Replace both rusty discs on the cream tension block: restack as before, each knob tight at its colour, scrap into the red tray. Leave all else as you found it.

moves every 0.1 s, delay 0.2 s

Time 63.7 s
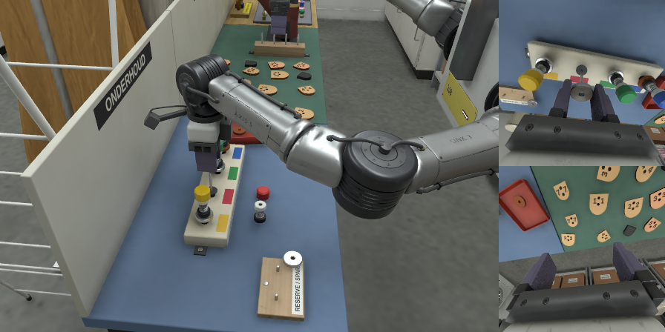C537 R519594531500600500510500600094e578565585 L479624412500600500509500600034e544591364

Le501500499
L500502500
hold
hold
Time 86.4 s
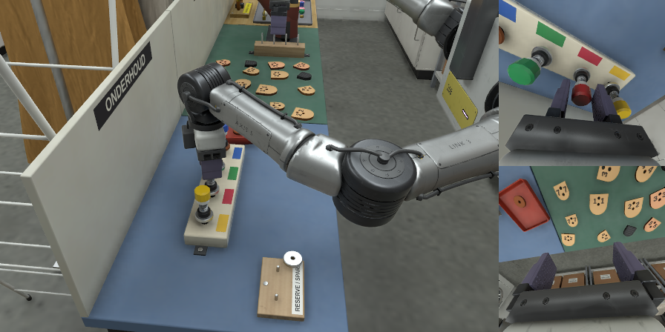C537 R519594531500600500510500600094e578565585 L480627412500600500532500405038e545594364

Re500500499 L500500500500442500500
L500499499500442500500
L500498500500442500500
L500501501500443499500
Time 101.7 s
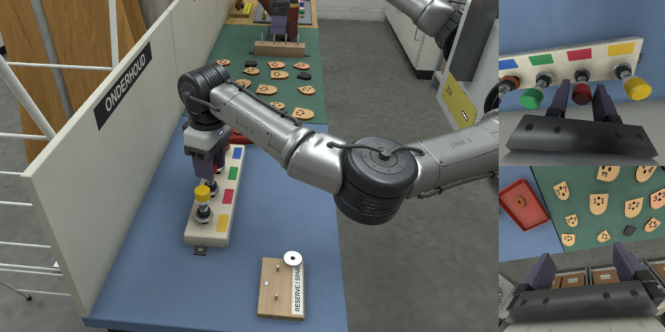C537 R519594531500600500510500600094e578566585 L480627412500600500460500408039e545593364

L500500500500454500500
L500500500500447500500
L500500500500446500500
L500500500500446500500e500500500
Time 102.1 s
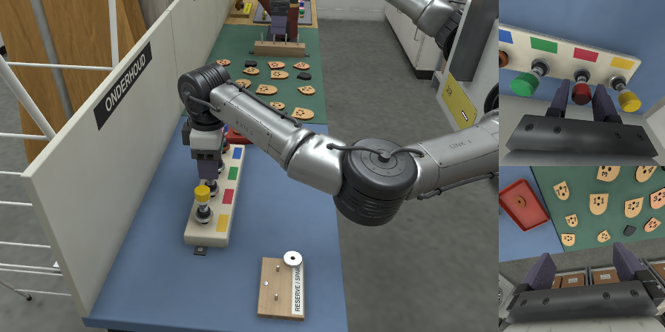C537 R519594531500600500510500600094e578566585 L480627412500600500505500400039e545594364

L500500500500445500500
L500500500500445500500
L501501500500445499500
L501500500500446499500e500499500
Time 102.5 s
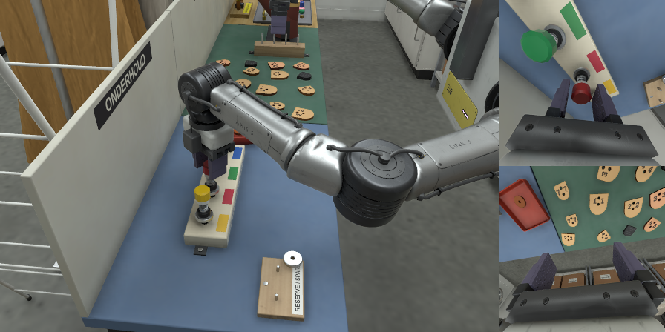C537 R519594531500600500510500600094e578565585 L480627412500600500580500440039e545595364

L500500500500446500500
L499499500499446500500
L500500500500446500500
L500500500500446500500
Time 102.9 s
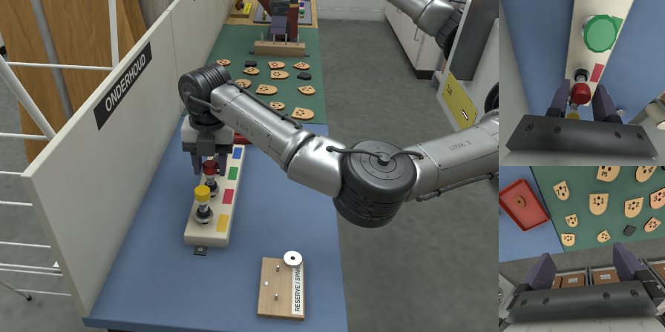C537 R519594531500600500510500600094e578565585 L480627412500600500600500504039e545595364

L500500499500445500500e500502500
L500499500500445500500
L500500500500446500500
L500500500500446500500e501500499
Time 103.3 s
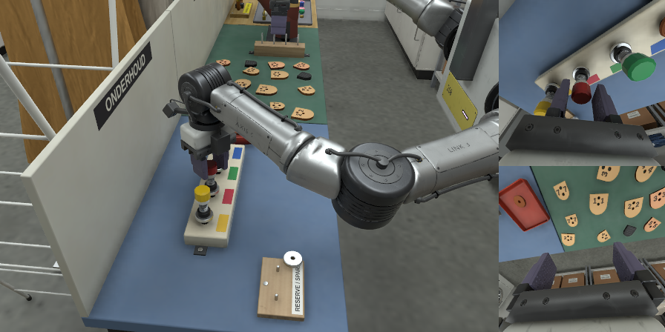C537 R519594531500600500510500600094e578565585 L480627412500600500567500574039e545596364

L500501500500446500500
L500500500500446500500
L500500500500446500500
L500500500500445500500
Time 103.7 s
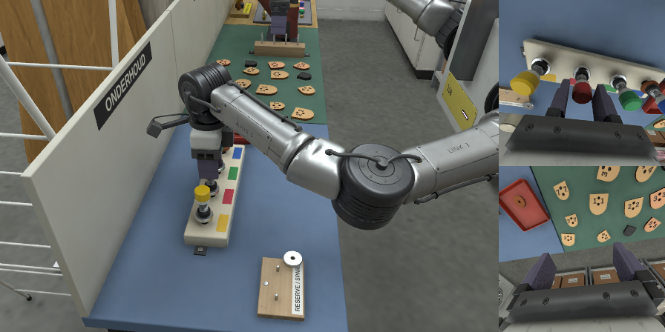C537 R519594531500600500510500600094e578565585 L480627412500600500496500600039e545597364

L500500500500445500500e500500500
L500500500500446500500
L500499500500454500500
L500500500500474500500
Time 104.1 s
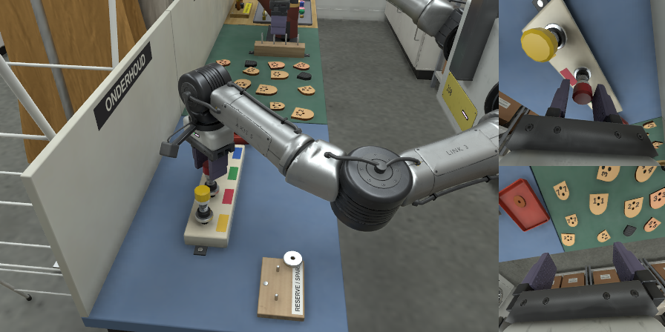C537 R519594531500600500510500600094e578565585 L480627412500600500426500568039e544598365

L500500500500491500500
hold
hold
L500500500500501500461
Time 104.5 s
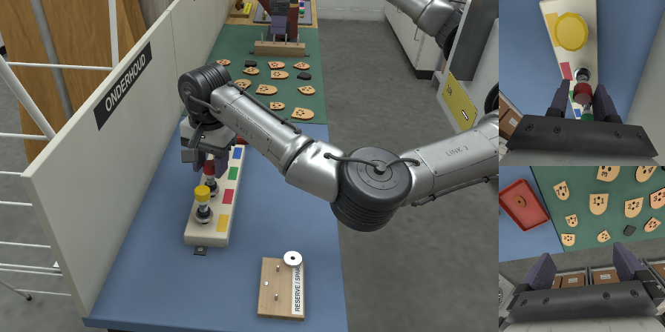C537 R519594531500600500510500600094e578565585 L480627412500600500408500540039e544599365

hold
hold
hold
hold
hold
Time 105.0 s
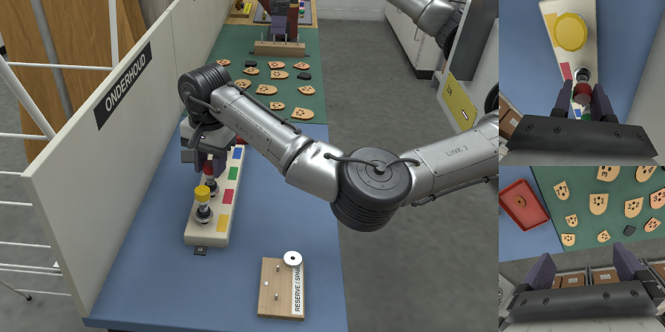C537 R519594531500600500510500600094e578565585 L480628412500600500409500540029e544599365

L501500500500508500500
L501500500500529500500
L501500500500547500500
L501500500500556500500e501496498
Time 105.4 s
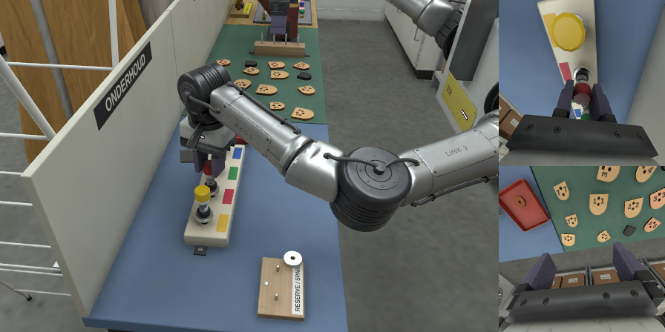C537 R519594531500600500510500600094e578565585 L480628412500600500410500544028e544599365

L501500500500557500500
L501500500500557500500
L501500500500557500500
L501499500500556500500e500496499
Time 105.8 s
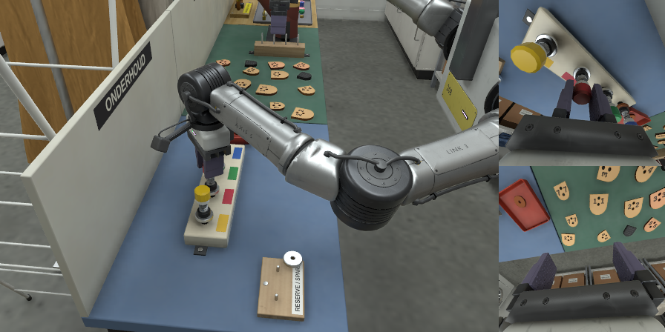C537 R519594531500600500510500600094e578565585 L480628412500600500463500593028e545598365

L501499500500557500500
L501499500500557500500
L501499500500557500500e500495499
L501499500500558500500
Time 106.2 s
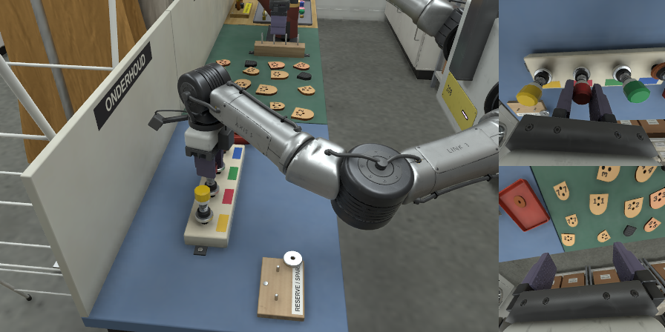C537 R519594531500600500510500600094e578565585 L480628412500600500542500591028e545597364

L501499500500558500500
L501499500500558500500
L501499500500559500500
L501499500500560500500e500494499
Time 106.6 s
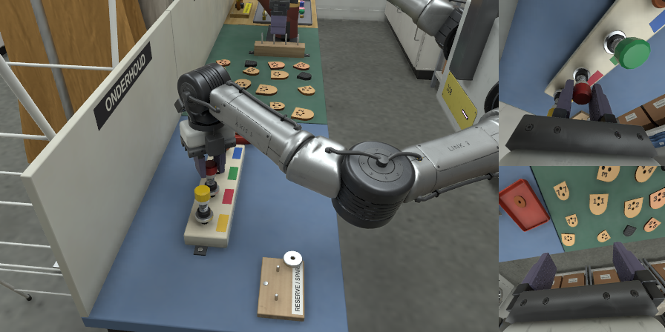C537 R519594531500600500510500600094e578565585 L480628412500600500594500534028e545596364

L501499500500562500500
L501499500500562500500
L502499501500559500500
L502499502500550500500
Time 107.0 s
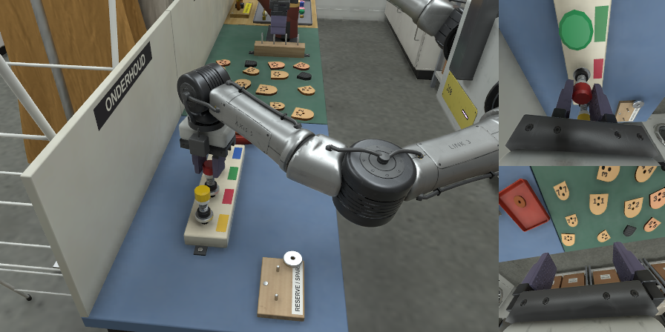C537 R519594531500600500510500600094e578565585 L480628412500600500590500457029e545595364

L503499501500541500500
L503500501500537500500
L503500500500533500500
L502500500500521500500
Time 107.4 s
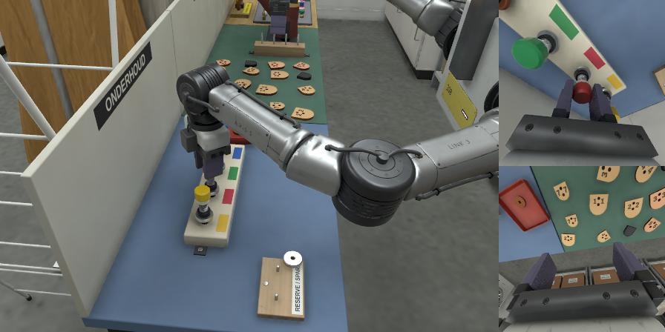C537 R519594531500600500510500600094e578565585 L479628412500600500547500412029e545595364

hold
hold
L501500500500505500515
hold
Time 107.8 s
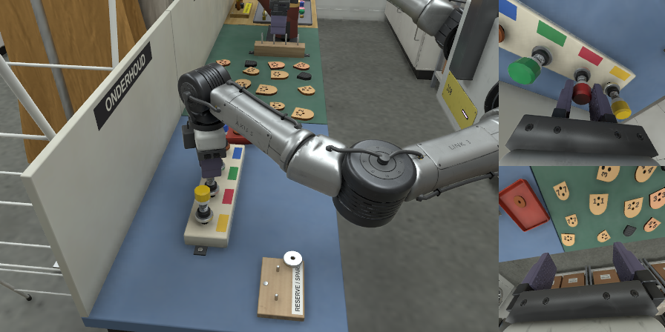C537 R519594531500600500510500600094e578565585 L480628412500600500523500403028e545595364

hold
hold
hold
hold
L500499500
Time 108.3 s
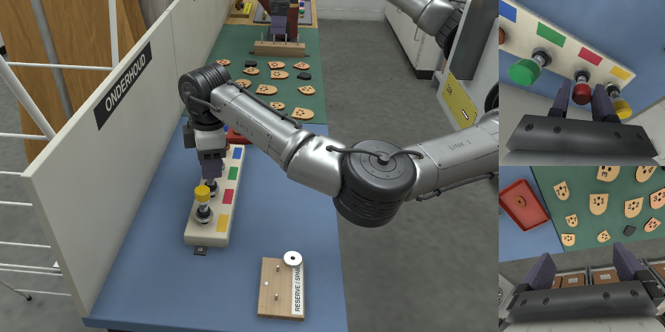C537 R519594531500600500510500600094e578565585 L480628412500600500520500402040e545595364

L500493500
Re500501500 L500485500e499489502
L499475500
L499469501500501500500
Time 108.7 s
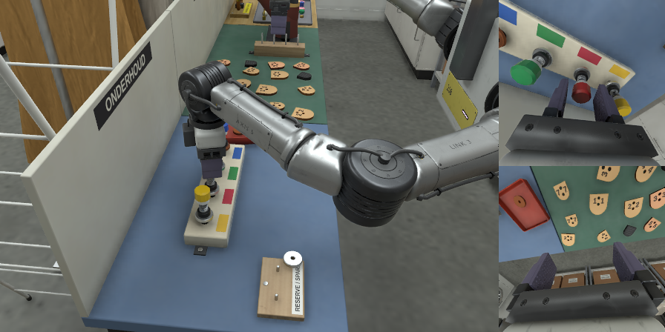C537 R519594531500600500510500600094e578565585 L480626412500600500519500402043e545594364

L501474514500506500500
L503485530500513499500
L505494544500522500500
L505500551500530500500
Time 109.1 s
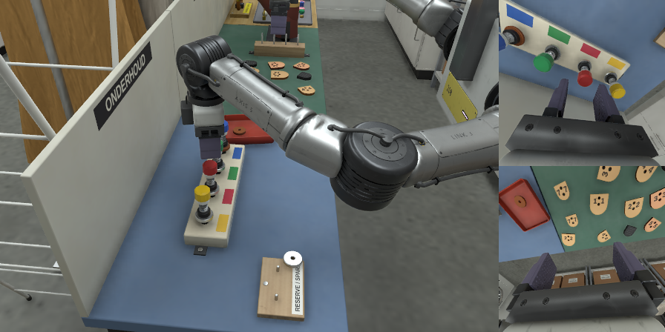C537 R519594531500600500510500600094e578565585 L480615416500600500513500401043e544588366

L505503554500534500500e489498536
L505505553500534500500e490497537
L504507548500529500500
L504510543500522500500
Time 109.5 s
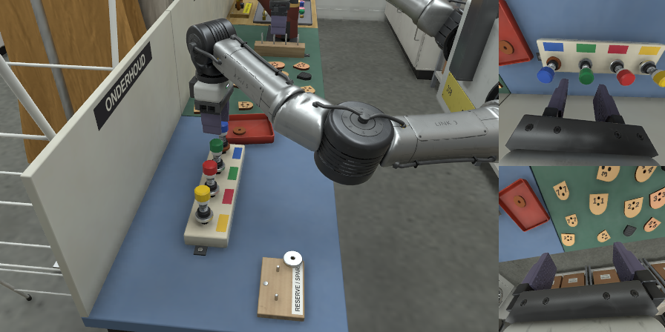C537 R519594531500600500510500600094e578566585 L482615437500600500470500405043e539587379

L503517528500513500500
L502522511
L500523500
L500520499
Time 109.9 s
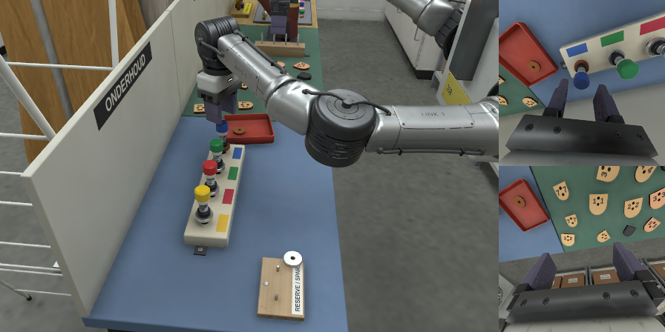C537 R519594531500600500510500600094e578565585 L483620452501600500445500416043e537589392

L500513500
hold
hold
hold
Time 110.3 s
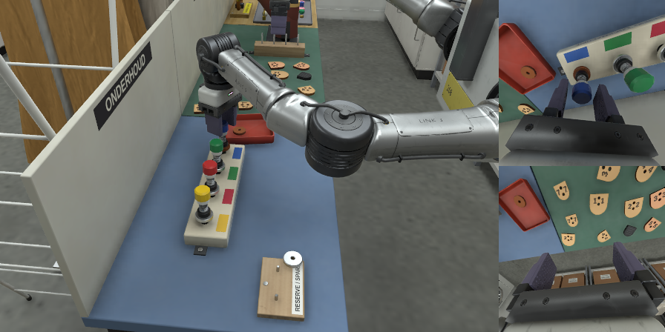C537 R519594531500600500510500600094e578565585 L484627452500600500445500416043e537593391

hold
hold
L500500500500500500460
L500500500500500500460
L500500500500500500460
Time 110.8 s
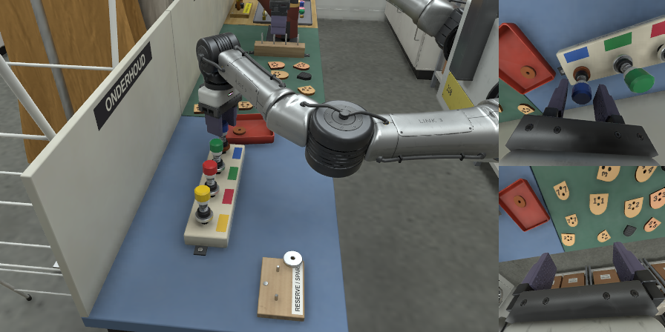C537 R519594531500600500510500600094e578565585 L483627452500600500445500416043e537593391

L500500500500500500460
hold
hold
L500500500500499500500
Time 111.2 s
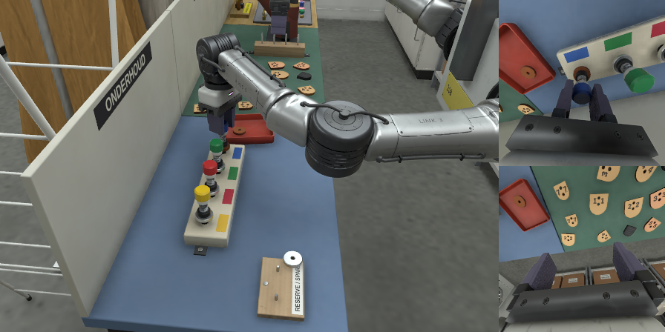C537 R519594531500600500510500600094e578565585 L484627452500600500445500416029e537593391

L500500500500482500500
L500500500500459500500e500498499
L500500500500446500500
L500500500500443500500
L500500500500442500500
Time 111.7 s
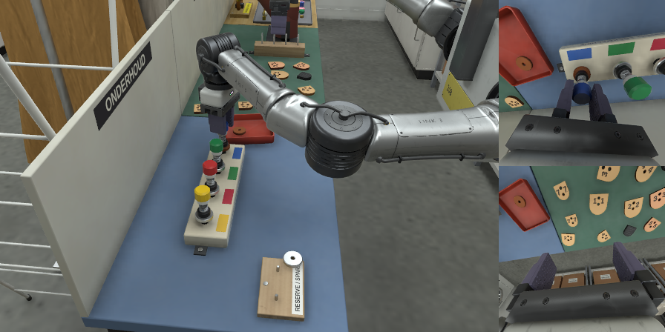C537 R519594531500600500510500600094e578565585 L484627452500600500470500405028e537593391

L500500500500442500500
L500500500500443500500e499500501
L500500500500443500500
L500500500500443500500
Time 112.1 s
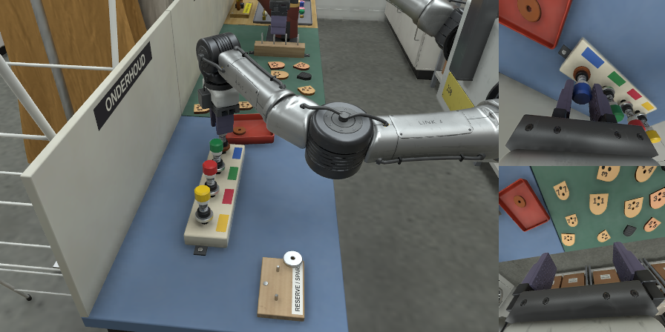C537 R519594531500600500510500600094e578566585 L484627452500600500558500419028e537594391

L500500500499442500500
L500500500499442500500
L499500500500442500500e499500502
L499500500500442500500
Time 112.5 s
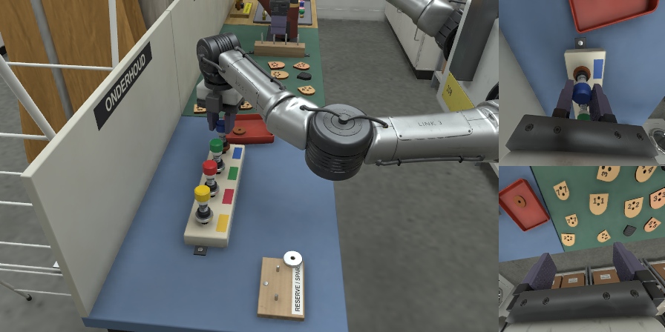C537 R519594531500600500510500600094e578566585 L484627452500600500597500478028e537595391

L499500500500442500500
L499501500500443499500
L499501500500443499500e501502500
L499501500500443499500
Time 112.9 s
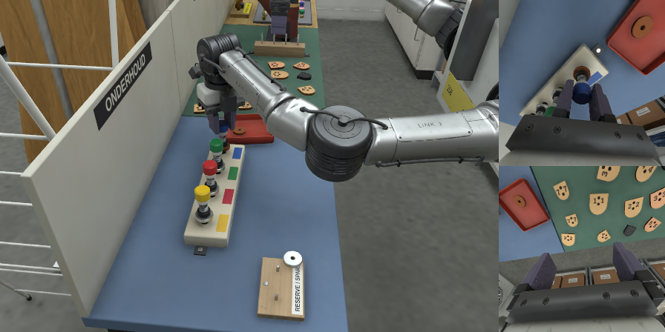C537 R519594531500600500510500600094e578565585 L484627452500600500582500557028e537596391

L499501500500442499500
L499501500500442499500
L499501500500443499500
L499501500500442500500e500503501
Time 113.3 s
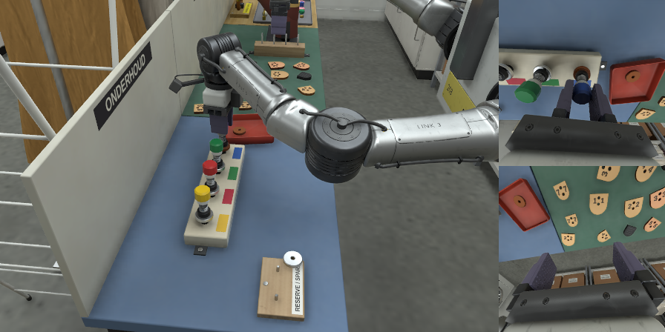C537 R519594531500600500510500600094e578565585 L484627452500600500514500599028e537597392

L499501500500442500500
L499501500500443500500
L499501500500443500500e500503502
L499501500500442500500
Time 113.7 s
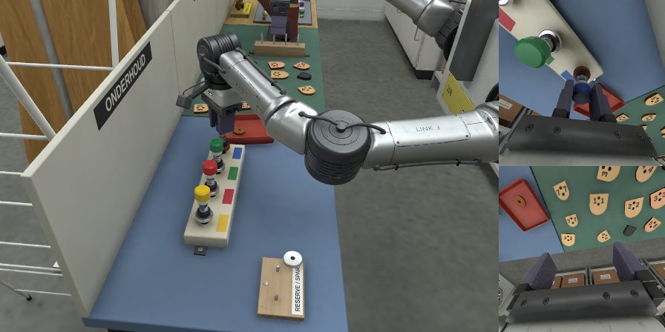C537 R519594531500600500510500600094e578566585 L484627452500600500436500577028e537599392

L499501500500442500500
L499501500500442500500
L499501500500444500500e501504500
L499501500500461500500
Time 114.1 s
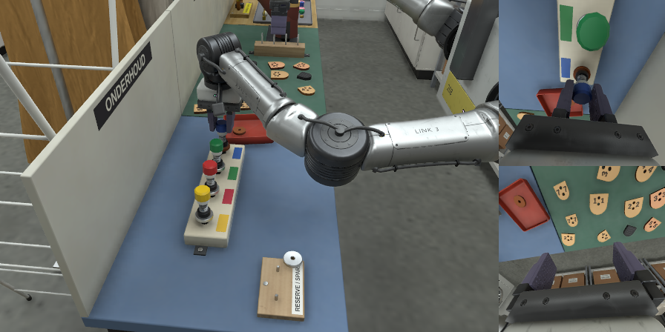C537 R519594531500600500510500600094e578565585 L484627452500600500400500495028e537602393

L499501500500483500500
hold
hold
L499501500500500500510
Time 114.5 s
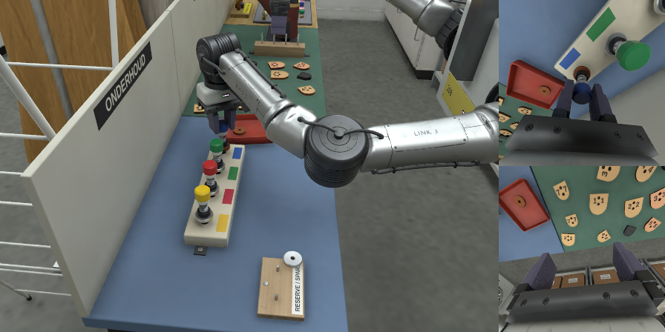C537 R519594531500600500510500600094e578565585 L484627452500600500413500452028e537602394

hold
hold
hold
L500500500500502500500
L501500500500519500500
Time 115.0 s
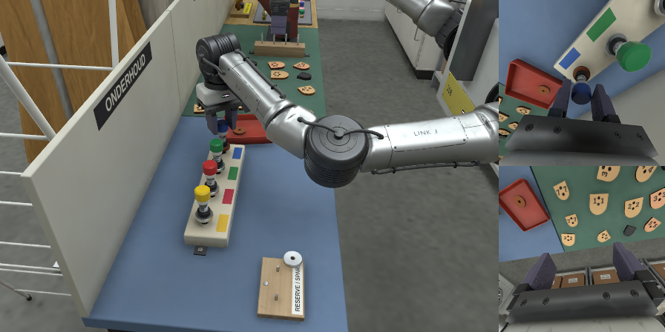C537 R519594531500600500510500600094e578565585 L483627452500600500413500451038e537602394

L501500500500541500500
L500500500501554500500
L499500500501557500500e500494497
L500499500500557500500
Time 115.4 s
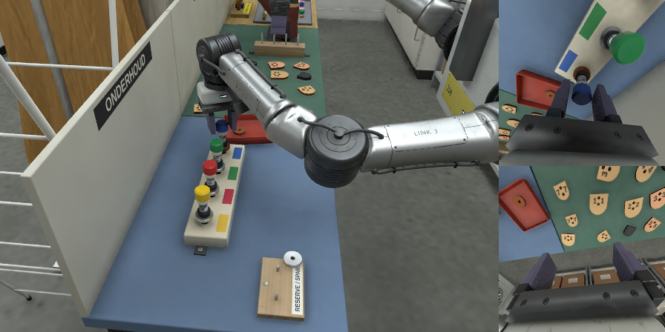C537 R519594531500600500510500600094e578565585 L484628452500600500403500477038e537602393

L500499500500558500500
L500500500500558500500
L500500500500558500500
L500500500500557500500e500494498
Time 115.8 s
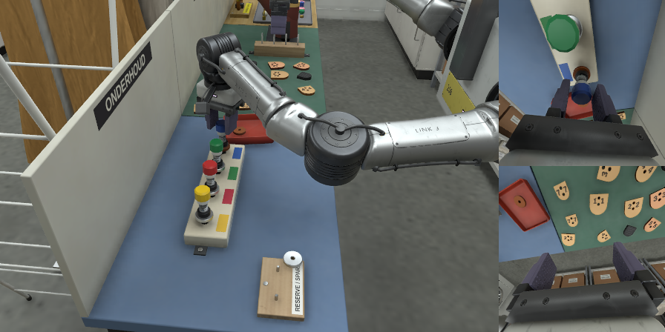C537 R519594531500600500510500600094e578565585 L483627452500600500417500556038e537600393

L500500500500557500500
L500500499500557500500
L500501500500558500500
L500500500500558500500e499495500
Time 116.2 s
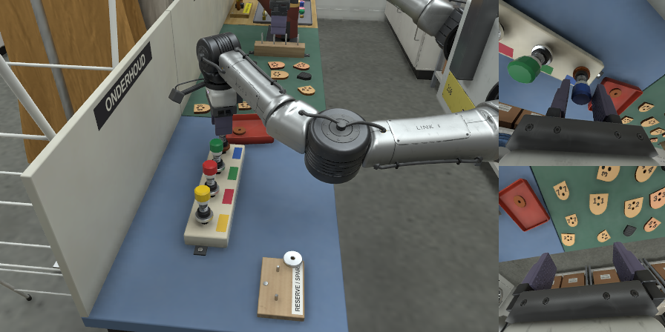C537 R519594531500600500510500600094e578565585 L483627452500600500485500599038e537598392

L500500500500557500500
L500500500500557500500
L500500500500558500500
L500500500500558500500e500496499
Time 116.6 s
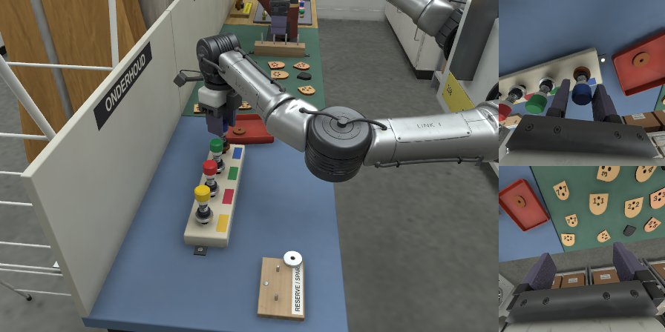C537 R519594531500600500510500600094e578565585 L483628452500600500563500578038e537597391

L500500500500557500500
L500500500500557500500
L500500500500557500500
L500500500500558500500e500496499
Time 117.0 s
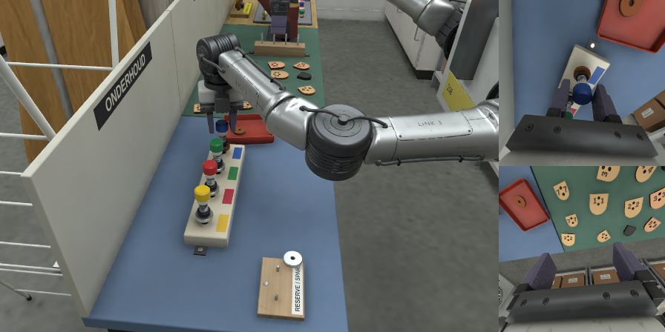C537 R519594531500600500510500600094e578565585 L483627452500600500600500506038e537595391

L500500500500557500500
L500500500500557500500
L500499500500557500500
L500500500500558500500e500496499
